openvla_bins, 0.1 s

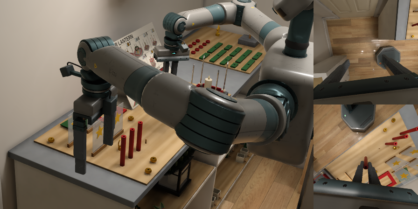R 44 -69 1958, -9 88 46, -95 8 -32, 17. L -149 118 1205, -8 88 47, 38 -41 83, 128. Base. Camera 1068, 8 -88 -47

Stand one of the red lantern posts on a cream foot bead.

142 116 140 128 128 128 24 128 128 128 128 128 128 255 128 128 128
